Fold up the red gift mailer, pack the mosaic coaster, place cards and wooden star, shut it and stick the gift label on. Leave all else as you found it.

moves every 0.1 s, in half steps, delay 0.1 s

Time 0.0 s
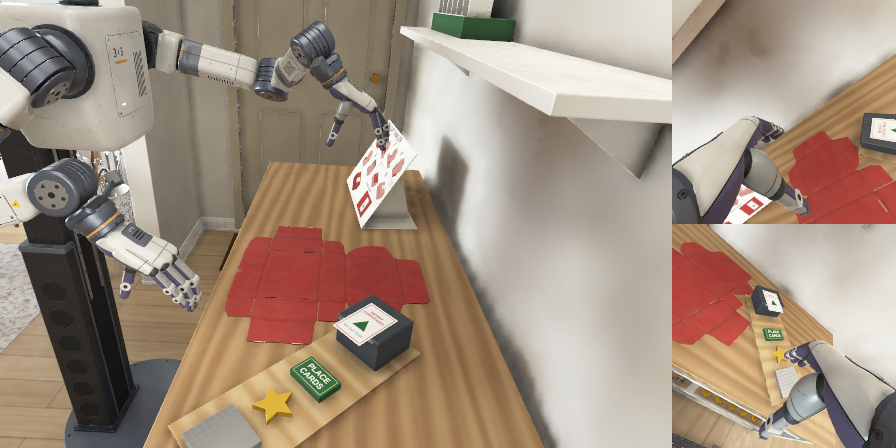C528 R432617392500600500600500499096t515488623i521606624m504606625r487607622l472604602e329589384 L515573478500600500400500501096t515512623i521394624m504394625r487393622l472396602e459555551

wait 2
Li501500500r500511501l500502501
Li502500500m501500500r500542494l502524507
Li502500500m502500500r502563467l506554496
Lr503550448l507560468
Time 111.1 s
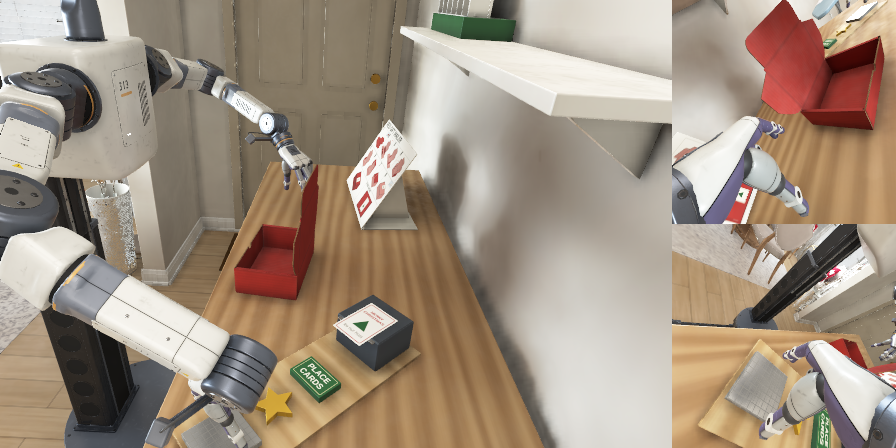C528 R463653361513598512432500573096t515488623i523603625m506607626r490540566l479539560e409566353 L476637555515598490436517575096t515512622i523394624m506393626r490460566l479461560e392569625

hold
hold
hold
hold
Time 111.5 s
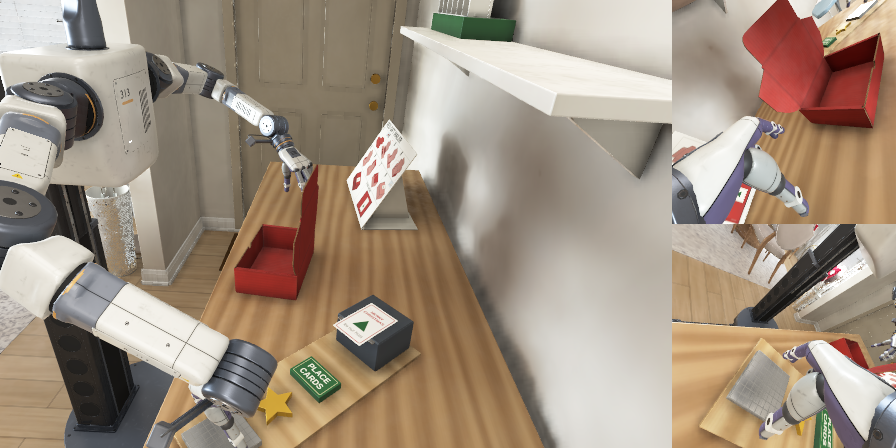C528 R463654361513598512432500573096t515488623i523603625m506607626r490540566l479539560e408568352 L476638555515598490436517575096t515512622i523394624m506393626r490460566l479461560e392571625

R497528501
R493550503500502500500
R493558503
R499544502
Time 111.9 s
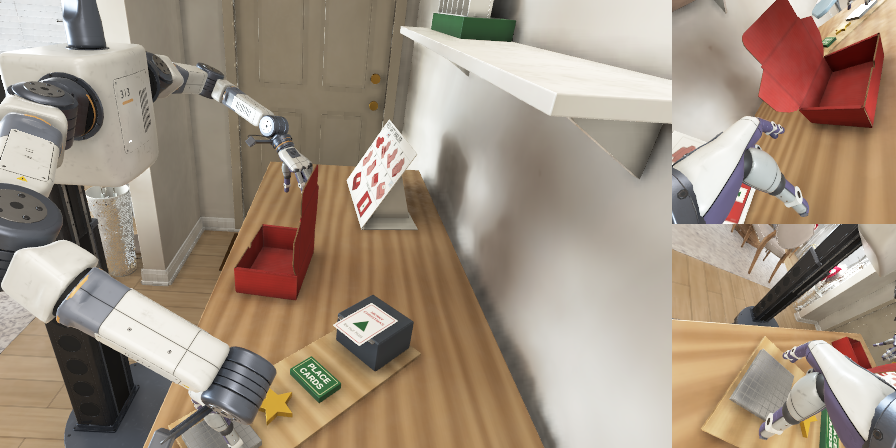C528 R462659362513599512432500573096t515488623i523603625m506607626r490540566l479539560e409570353 L476639555515598490436517575096t515512622i523394624m506393626r490460566l479461560e392571625

R500526500
hold
R500502500500500500500
Ri501503499
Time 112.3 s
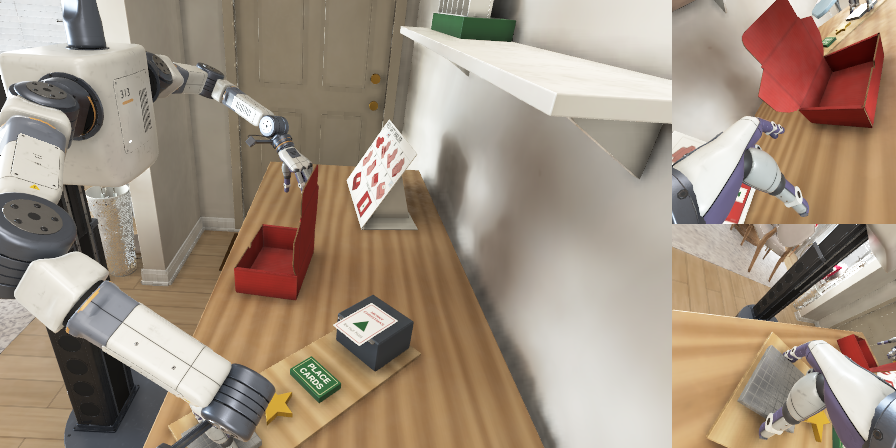C528 R462665362513598512432500574096t515488623i523604625m506607626r490540566l479539560e411573355 L476639555515598490436517575096t515512622i523394624m506393626r490460566l479461560e392571625

hold
Rt500504501i500496500m500495499
Ri500495501m500495500
Rt500504501i500495501m500495500
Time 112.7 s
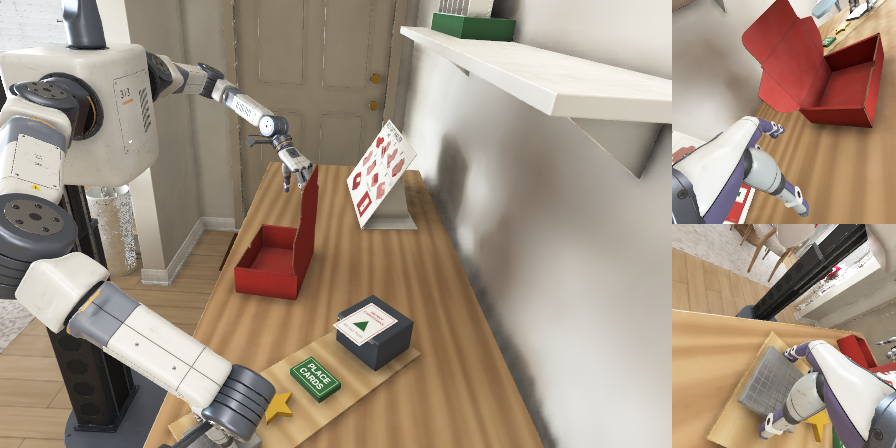C528 R462665362513598512432499574096t515489623i524604625m506606625r490540566l479539560e411573355 L476639555515598490436517575096t515512622i523394624m506393626r490460566l479461560e392571625

Ri500502499m500494500
hold
Rm500495500
Rt500508502i500499500m500498500
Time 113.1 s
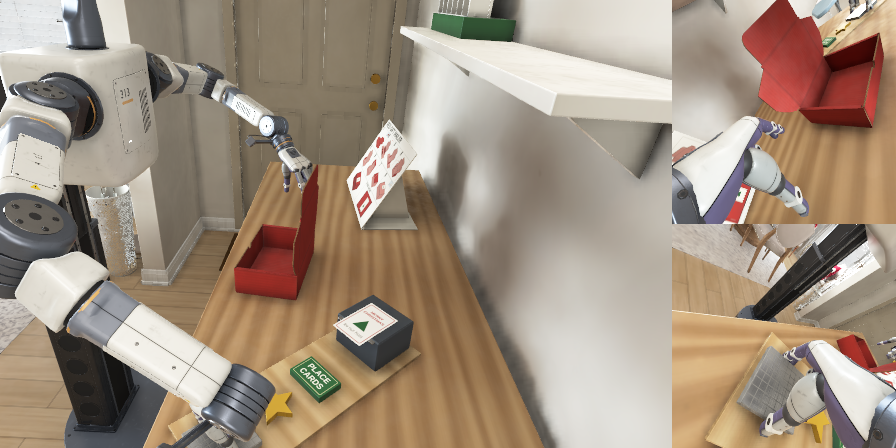C528 R462665362512598512432499574095t515490624i523602625m506599625r490540566l479539560e411573355 L476639555515598490436517575096t515512622i523394624m506393626r490460566l479461560e392571625

Rt500518503i500494501m500493500r500500497l500500498
Rt500528503i500489502m500488500
Rt501531503i500488503m500486500r500500497l501500497
Rt501529503r500500497
Rr500500497l501501497
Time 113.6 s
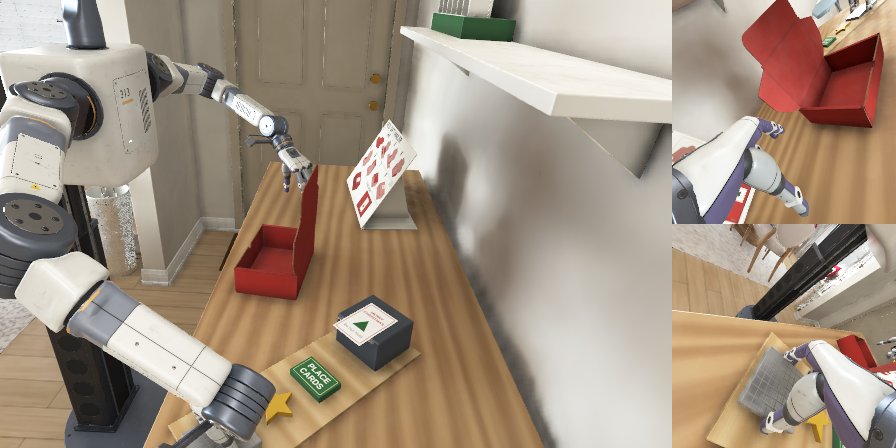C528 R462665362512598512432499574092t515493624i523601626m506598625r490540563l479539557e411573355 L476639555515598490436517575096t515512622i523394624m506393626r490460566l479461560e392571625

Rr500500497
hold
Rr500500497l500500498
R500498500
R500474500
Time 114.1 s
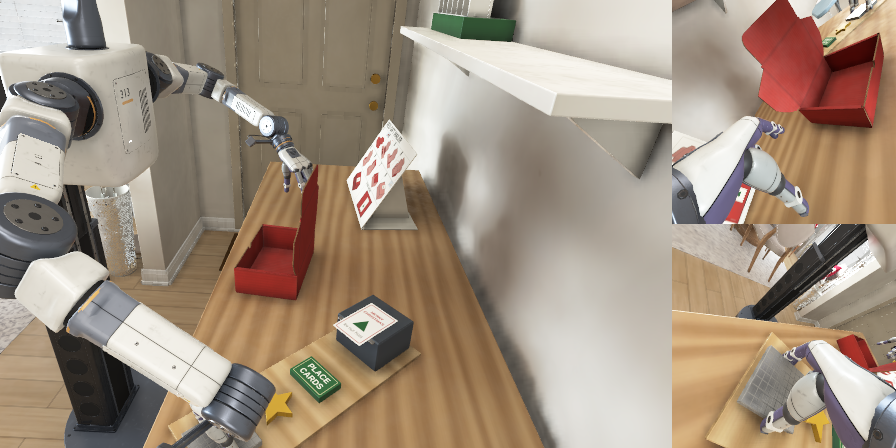C528 R462665362513598512432500574092t515493624i523601626m506598625r490540560l479540554e411573355 L476639555515598490436517575096t515512622i523394624m506393626r490460566l479461560e392571625

R501448503m500486500r499501498l500501498
R499430519500508500500
R497430539500518500500
R495448564500530500500r500502499l500501499e456466479
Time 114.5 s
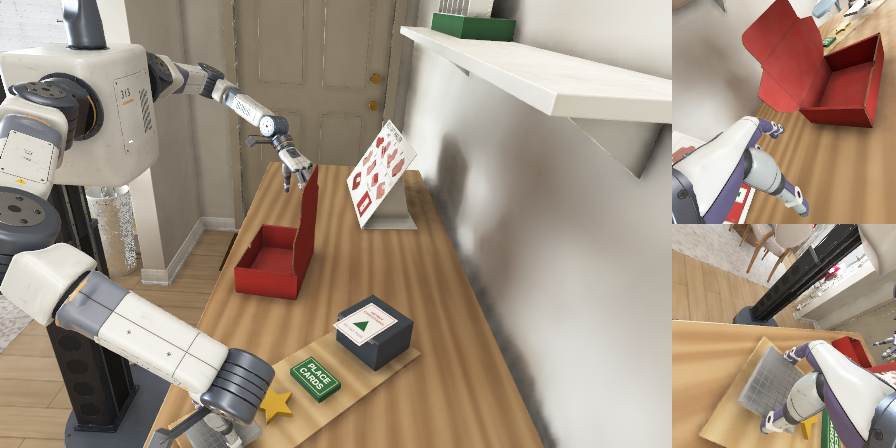C528 R462657363513599512434500575092t515493624i524600626m506598625r490541557l479541552e407569352 L476639555515598490436517575096t515512622i523394624m506393626r490460566l479461560e392571625

R494470583500538500500
R493484595502540501500
R495488596502542501500
R494488593503542499500
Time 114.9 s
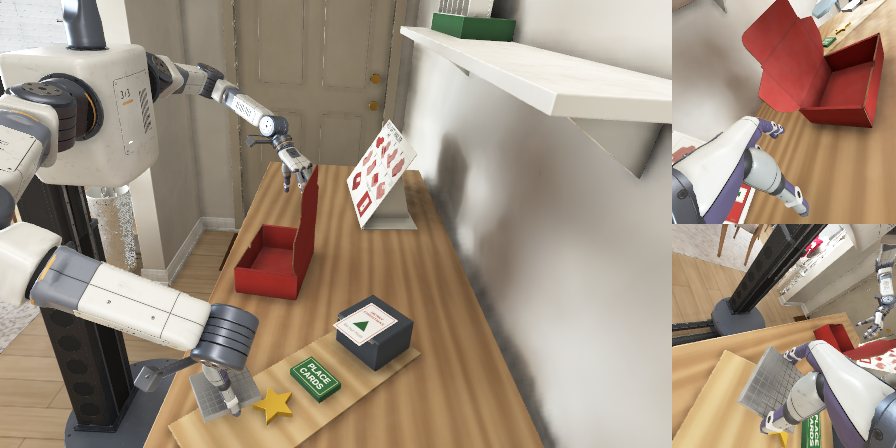C528 R461649377515599508452500588092t515493624i524600626m506598625r490542556l478542551e399564349 L476639555515598490436517575096t515512622i523394624m506393626r490460566l479461560e392571625

R493488595501544498500
R493488595500542500500
R493488595500542500500
R495488596501542498500
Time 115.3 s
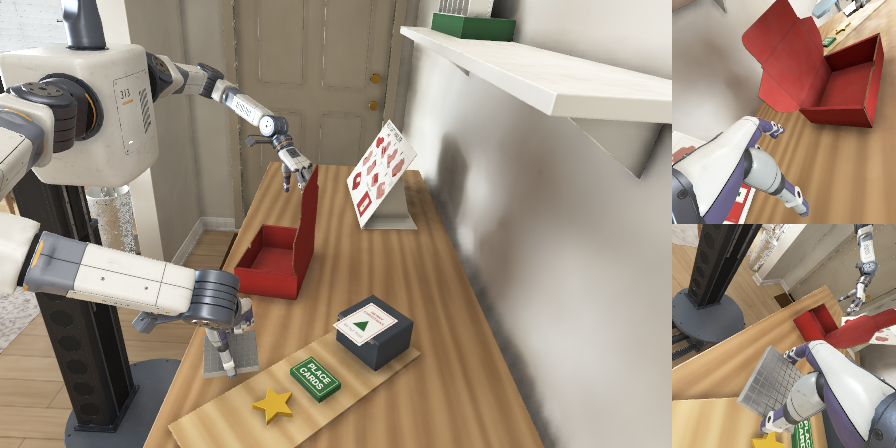C528 R460647395516599503479501598091t515493624i524600626m506598625r490542556l478542551e393562347 L476639555515598490436517575096t515512622i523394624m506393626r490460566l479461560e392571625

R495488596501542498500
R495488599501540498500
R496488604502540501500e530502506
R501488612503536499500e554502513
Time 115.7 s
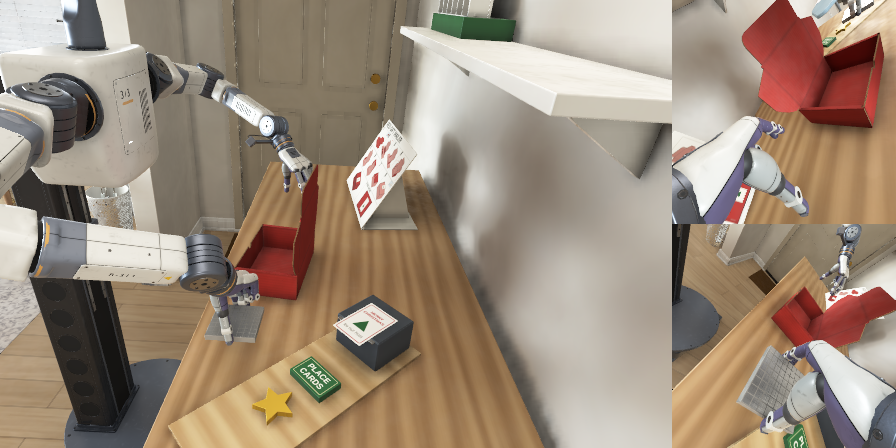C528 R459645414517599498507501600091t515493624i524600626m506598625r490542556l478542551e393562347 L476639555515598490436517575096t515512622i523394624m506393626r490460566l479461560e392571625

R506490618503528499500e573512521
R511494622501516498500e591526533
R514496621e598530541
R519500617500498500500
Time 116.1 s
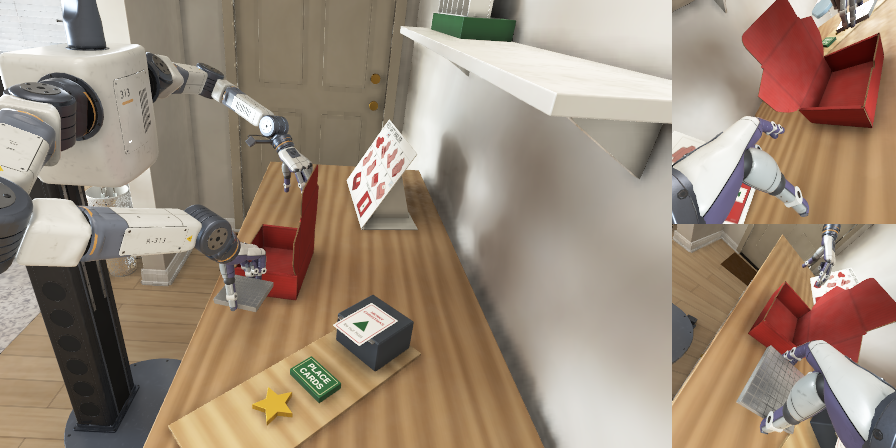C528 R459643436517599496525500597091t515493624i524600626m506598625r490542556l478542551e406565351 L476639555515598490436517575096t515512622i523394624m506393626r490460566l479461560e392571625

R522500617500494500500
R523502618500492500500
R522500620501492498500
R522500617501490498500
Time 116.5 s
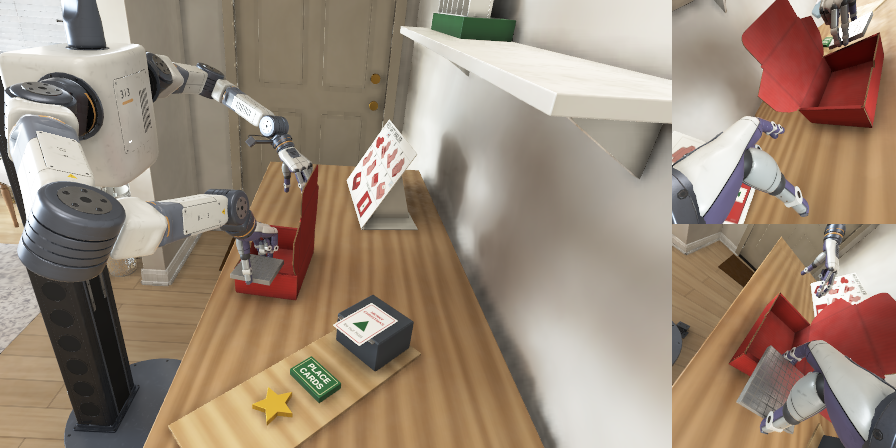C528 R463643459517599496522500597091t515493624i524600626m506598625r490542556l478542551e426572363 L476639555515598490436517575096t515512622i523394624m506393626r490460566l479461560e392571625

R522500617501490498500e583522591
R522500620500490500500
R521500611500492500500
R513498572
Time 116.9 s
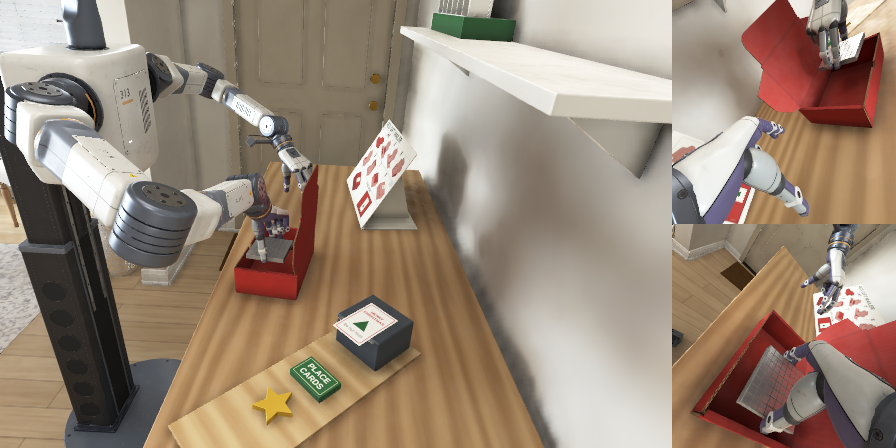C528 R467644483517599497516500599091t515493624i524600626m506598625r490542556l478542551e442577381 L476639555515598490436517575096t515512622i523394624m506393626r490460566l479461560e392571625

R506500531
hold
R498500496
hold
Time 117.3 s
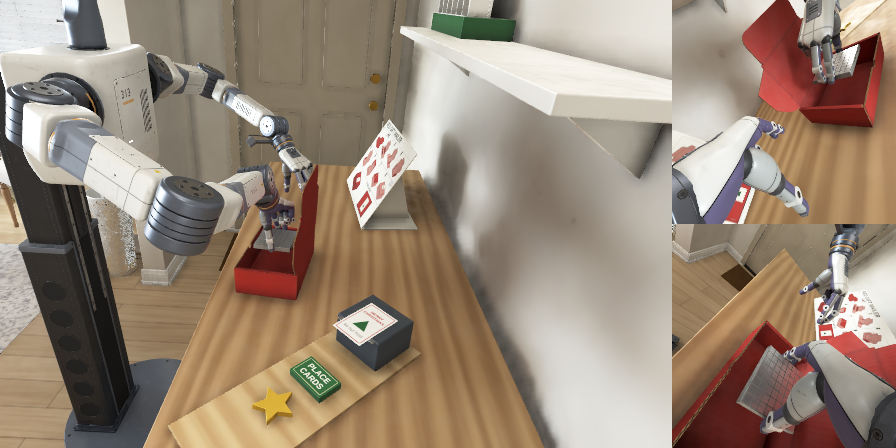C528 R468644492517599497514500599091t515493624i524600626m506598625r490542556l478542551e447579390 L476639555515598490436517575096t515512622i523394624m506393626r490460566l479461560e392571625

R500516500
R502546501500498500500
R500572500
R498582499
